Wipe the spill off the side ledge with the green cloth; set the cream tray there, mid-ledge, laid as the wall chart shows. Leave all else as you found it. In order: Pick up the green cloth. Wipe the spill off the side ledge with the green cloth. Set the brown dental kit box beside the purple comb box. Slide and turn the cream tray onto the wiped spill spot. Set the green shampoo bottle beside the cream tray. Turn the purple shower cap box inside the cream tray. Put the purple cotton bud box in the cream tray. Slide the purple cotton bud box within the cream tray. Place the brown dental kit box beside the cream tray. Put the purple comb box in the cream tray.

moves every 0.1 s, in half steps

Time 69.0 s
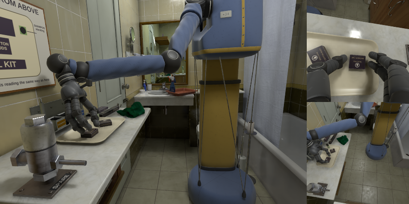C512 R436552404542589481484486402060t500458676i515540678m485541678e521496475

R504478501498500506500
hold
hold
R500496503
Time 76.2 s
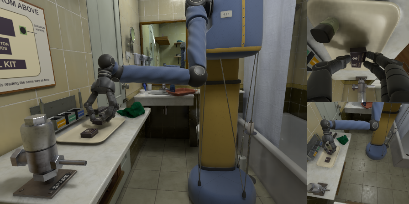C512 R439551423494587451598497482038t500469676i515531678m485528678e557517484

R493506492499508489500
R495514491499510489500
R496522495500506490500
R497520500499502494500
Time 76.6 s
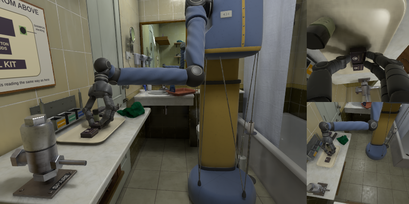C512 R437556421499587450597488477038t500469676i515531678m485528678e554516484

R500514500498500496500
R503508502
hold
hold
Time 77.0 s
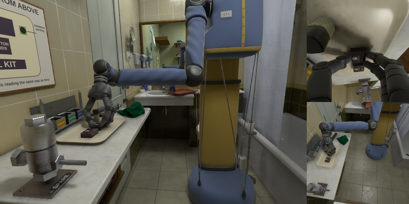C512 R437557421499586450597488477037t500470676i515531678m485528678e553516485

R504502501t500502500i500497500
R504500501t500501500i500499500
R504498501t500499500i500501500m500501500
R504496501t500497500i500502500m500503500
R504486501500502503500t500496500i500503500m500504500
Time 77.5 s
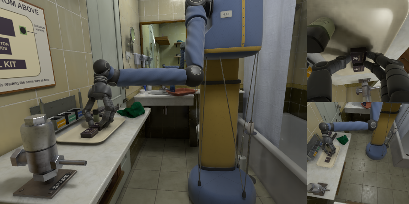C512 R437557421499587450597487477039t500469676i515533678m485528678e553516484

R506474502500502507500t500495500i500504500m500505500
R505466504501502508500t500496500i500503500m500506500
R503468502500502507500t500497500
R502480504499502504500t500498501
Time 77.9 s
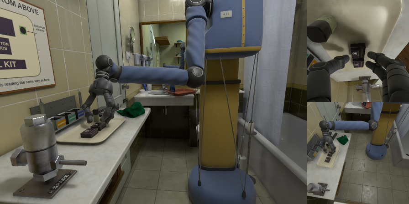C512 R437552421494587450597493476049t500464676i515536678m485535678e555518486

R502490501
hold
R502496501t500499500
hold
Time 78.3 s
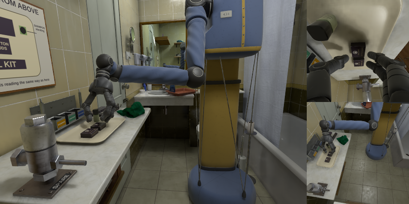C512 R437551421493586450597493475051t500463677i515536678m485536678e555518486

hold
R503494502
hold
R503496502
R503496502
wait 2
R503502500500496500500t500496500i500504500m500505500
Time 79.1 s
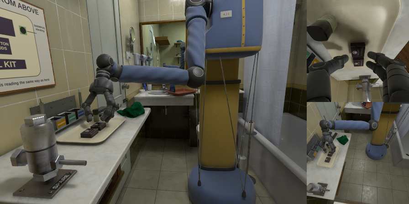C512 R437551421493586450597493475052t500462677i515536678m485536678e555518486

R502508494500492497500
R502518494500492493500
R501526498500494493500t500498500
R502522501499496494500
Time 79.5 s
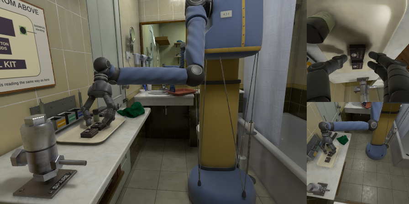C512 R437555420499587450597489480059t500459677i515540678m485540678e553516483

R502514504501498496500
R504506501
hold
R504506501500500497500
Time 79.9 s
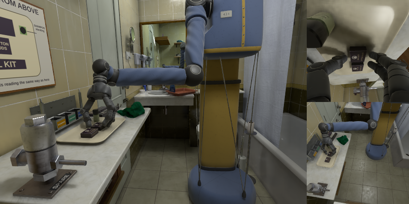C512 R437557420501587450598489481059t500458676i515540678m485540678e552516484

hold
hold
R504502501t500503501i500496500m500496500
R504500501t500510501i500489500m500489501
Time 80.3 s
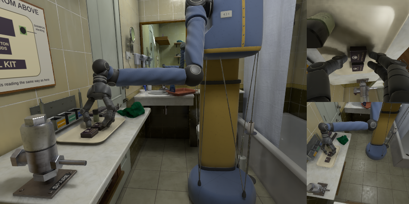C512 R437557420501587450598488481057t500459676i515539678m485539678e552516484

Rt500502500i500497499m500498500
Rt500505499i500497499m500497499
Rt500505499i500497499m500497499
R506500502
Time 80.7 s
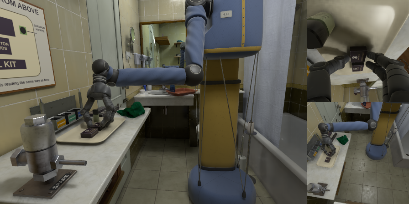C512 R437557420501587450597488481045t500466676i515533677m485533677e552515483

hold
Ri500498500
Rt500502500i500498500m500499500
R504496501m500499500
R505492504i500498500
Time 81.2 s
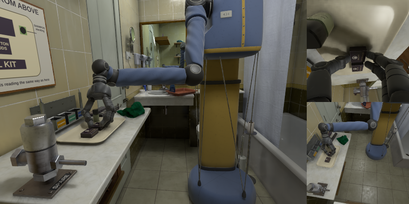C512 R437557420502587450597487481040t500468676i515531678m485531677e552515482

R505486506500498500500t500502500i500497500m500499500
R505488516500496500500m500499500
R507494523500494500500t500503500
R505502519m500499500
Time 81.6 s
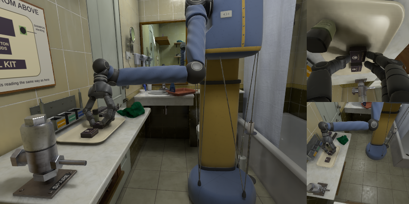C512 R438556423503587450598487484039t500469676i515531678m485530677e553512478

R503506510500498500500i500496499m500499500
Rm500498500
Ri500495499
Rt500503499
hold
Rt500502499i500496499
Rt500501500i500499500
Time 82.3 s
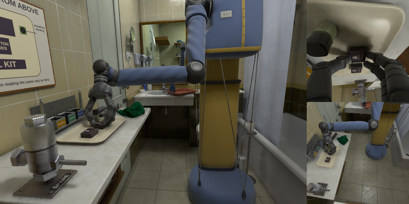C512 R438557424503587450598487485038t500469676i515531678m485528677e553512478

R503496502t500499500i500501500m500501500
R503494502t500497500i500502500m500503500
R502492501t500496500i500503500m500504500
R502482501499502504500t500495500i500504500m500505500
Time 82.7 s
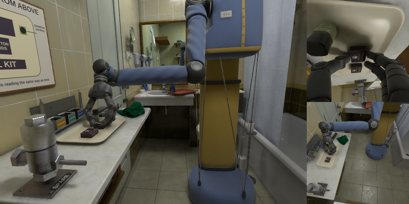C512 R438557424504587450598487485042t500467676i515533678m485530677e553511478

R503472502500502507500i500503500m500505500
R506468502501502508500m500504501
R504468501501502508500t500498501
R503480502m500502501
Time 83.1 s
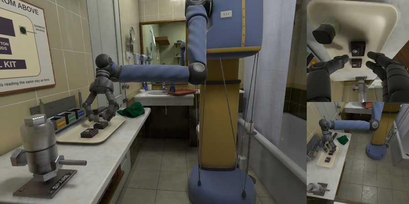C512 R438550424497587451598494483050t500463676i515536678m485535678e556513479

R502492501499500502500m500501500
R502496501
hold
R505496504499500502500t500504500i500496500m500496500
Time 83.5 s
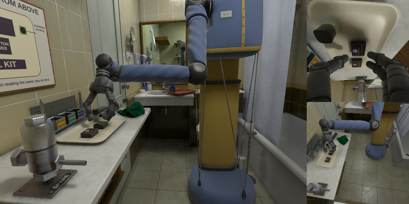C512 R438550423497587450598494483051t500462677i515536678m485536678e556513479

R508494509495504506500t500504499i500498500m500498500
R512494517490506513500t500504500i500497500m500497500
R516492525488508516500t500503500
R518492532488510519500t500504499i500497499m500497499
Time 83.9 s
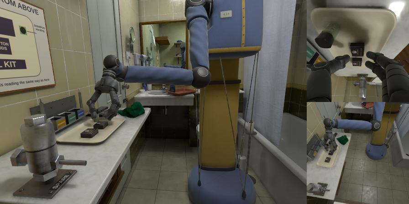C512 R440549427486583445598502478043t500467677i515533678m485533678e562519485

R520494536490510520500t500501500i500499500m500499500
R520494543494510518500t500499500e528582640
R519494547499508517500e526570641
R517496546501508518500e518560645
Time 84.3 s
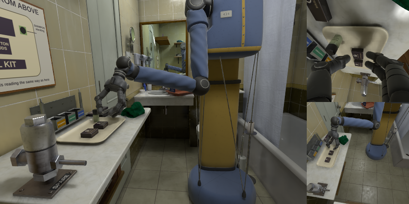C512 R444549436472579446595514472043t500467677i515532678m485532678e570534512

R516498558509508515500e502554648
R513498575521508511500e471544646
R501498587529506505500e465522589
R485498595531504496500
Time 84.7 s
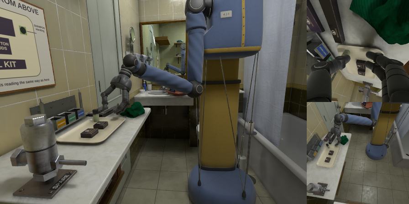C512 R445549452465585461592525470043t500467677i515532678m485532678e567543539

R469496592528504484500e492478418
R458498591525502474500e479466383
R460500585520500470500e461460387
R464498583516500472500
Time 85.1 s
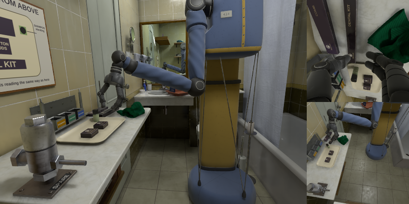C512 R436550472480595475595513473043t500467677i515532678m485532678e565537518

R474498571510500477500
R484496551507500485500
R495496526505500491500
hold
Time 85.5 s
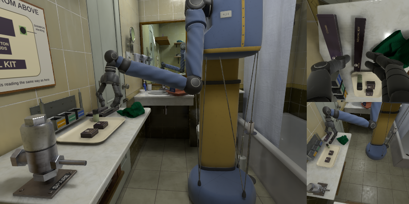C512 R433550481490597478596504474043t500467677i515532678m485532678e558532509

hold
R502498501
hold
hold
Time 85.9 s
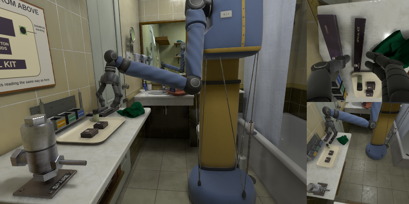C512 R433550481490597479596504473043t500467677i515532678m485532678e557532509

hold
R502498501
hold
R502496501
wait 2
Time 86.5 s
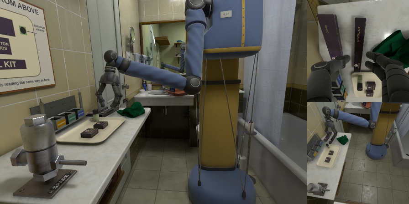C512 R433550481490597479596504473043t500467677i515532678m485532678e557532509

R502506501501498498500
R500516500502498494500
R500526500503500490500
R500530500503500490500
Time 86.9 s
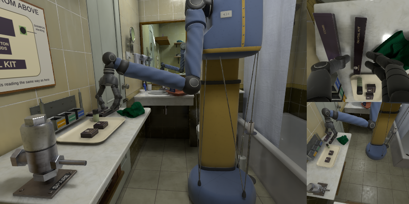C512 R433554480494598480597500474043t500467677i515532678m485532678e555532509

R500528500502498491500
R502520501502498494500
R503510500502500497500
R503502502501500498500
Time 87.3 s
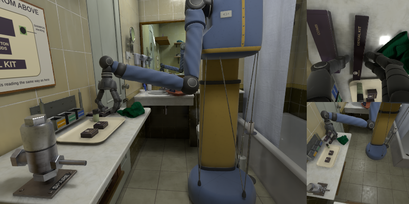C512 R432558480499598482597496475043t500467676i515532678m485532678e553532510

R503502502
hold
Rt500504500i500496500m500496500
Rt500507500i500493500m500493500
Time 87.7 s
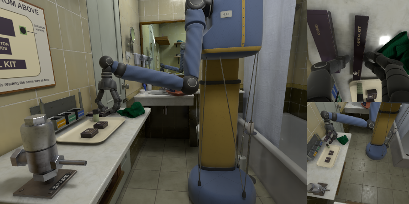C512 R432558480499598482597496475041t500467676i515531678m485530678e553532510

R503500502t500503500i500498500m500498500
Rt500504499i500497499m500498499
Rt500504499i500497499m500498499
hold
Rm500498500
hold
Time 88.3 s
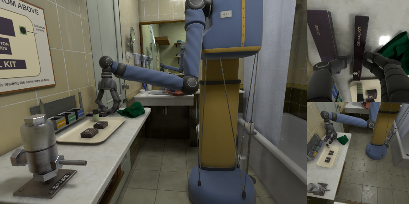C512 R432558480499598482597496475032t500472676i515526677m485526677e553532510

Ri500499500
Rt500502500
R502496501i500499500
R505486504499500502500i500499500m500499500
R508474509497500508500i500498500
R515460519491502518500t500501500m500499500
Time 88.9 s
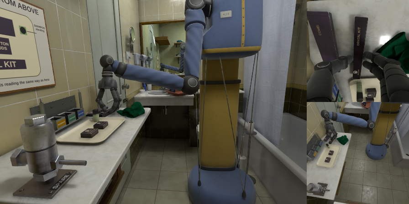C512 R433556481497598481597498475028t500475676i515525677m485525677e554532509

R523452523488502526500t500501501i500499501m500499501
R530450498488502526500t500502501i500497501m500497501
R528456464490502523500t500501500i500499500m500499500
R524466430493500515500t500502500i500498500m500498500
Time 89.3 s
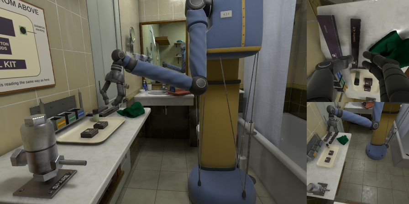C512 R438546479480594473595513473024t500476676i515523678m485523678e567534511

R518476428497500508500t500502500m500498500
R508486456t500499500i500501500m500501500
Rt500502500i500498500m500498500
Rt500500501i500499500m500499500
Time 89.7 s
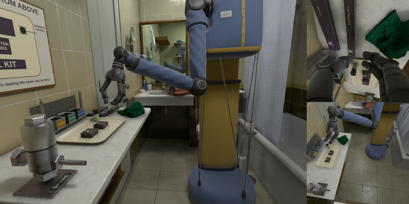C512 R439544469476593473595516473023t500477676i515522678m485522678e567535514

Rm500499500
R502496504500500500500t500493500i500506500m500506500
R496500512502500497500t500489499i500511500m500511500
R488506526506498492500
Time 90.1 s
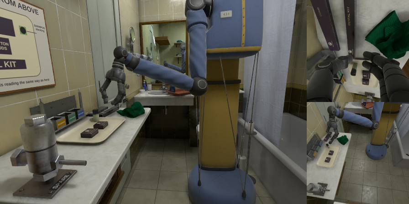C512 R439544470477594473595515473031t500472677i515526678m485526678e566535513

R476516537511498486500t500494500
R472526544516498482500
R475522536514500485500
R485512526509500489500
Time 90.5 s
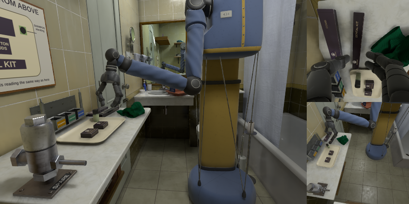C512 R434549478488598481597507475043t500466677i515532678m485532678e557533512

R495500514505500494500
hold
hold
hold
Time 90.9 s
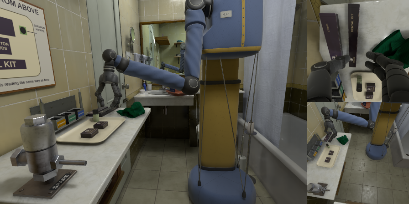C512 R433550480491598483597505475043t500466677i515532678m485532678e554533512

R498502509499500504500
R497504518
R494502531
R490498535
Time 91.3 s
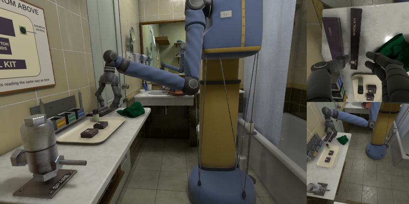C512 R431551483489598483597506475043t500466677i515532678m485532678e555534513

R491496531
R496492522501500498500
R499492512
hold
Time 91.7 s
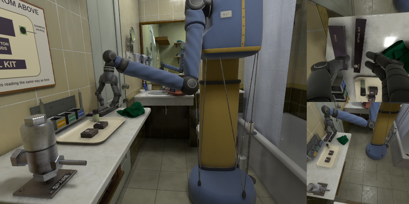C512 R430550488490598483597505475043t500466677i515532678m485532678e553533512

hold
R502506504502500497500
R502516504503500492500
R500526503505500491500
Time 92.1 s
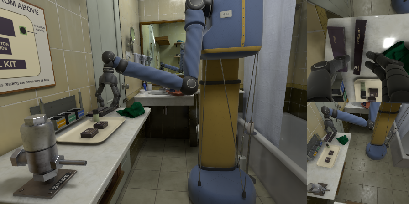C512 R430552488493599485597503475043t500466677i515532678m485532678e552533513

R502530501503502490500
R503528502503502490500
R503520502502500494500
hold
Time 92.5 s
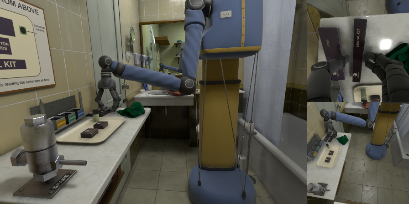C512 R430559488499599487597497474043t500467676i515532678m485532678e550533514

R503502502501500498500
hold
hold
R500500503498500499500t500508500i500492500m500492500
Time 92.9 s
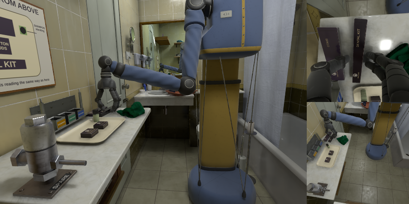C512 R430559488499599488597498475043t500467676i515532678m485532678e549533515

R498500503t500501500i500499500m500499500
Rt500504500i500498500m500497500
Rt500504499i500498499m500498499
Ri500497500
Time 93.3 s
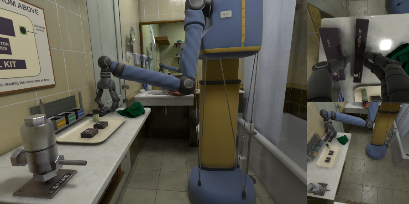C512 R429559488500599488597497475036t500470676i515529678m485528678e549533515

hold
Ri500499500
Rt500502500i500499500m500499500
Rt500502500
R502496501m500499500
R504488498498500503500m500499500
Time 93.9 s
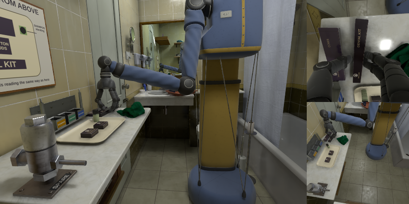C512 R429559488500599488597497474031t500473676i515526677m485526677e549533514

R505474491495500506500t500502500i500499500m500499500
R509460479491502515500m500498500
R513452467486504527500t500501501i500498501m500499501
R517452458483504532500t500503501i500497501m500498501
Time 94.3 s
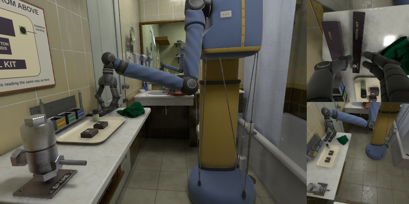C512 R430552484488598482596507473028t500475676i515525677m485524677e555534514

R517454448481504531500t500502501i500496501m500497501
R518460431482500524500t500502500i500498500m500499500
R513474440487498513500
R508488470i500499500m500499500
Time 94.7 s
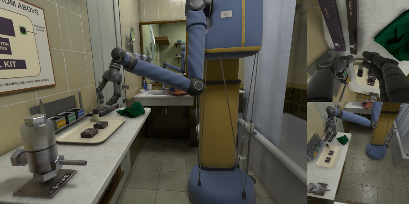C512 R433544470472592471594519471023t500477677i515522678m485523678e563537518

hold
hold
hold
R501498511502500497500t500492500i500508500m500507500
